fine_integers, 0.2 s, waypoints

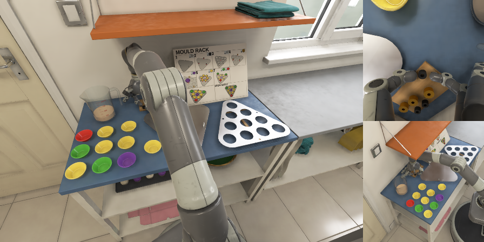R 729 -80 773, 0 0 -100, 92 38 0, 27, tips 0 -27 158, 30 122 160, 0 24 160, -30 122 160. Base. Head -31 42. Camera 12 114 1320, 63 -38 -67, -52 -86 0
72867,-7954,77311,-17409,-26113,-23,2732,0,-2678,15767,3034,12183,15957,0,2384,15956,-3034,12183,15957,0,0,0,-5420,7369

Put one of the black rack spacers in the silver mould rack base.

72900,-7927,77260,-17403,-26125,-31,1925,0,-2178,15767,3034,12483,15657,0,2017,15990,-3034,12483,15657,-5,0,0,-5402,7369
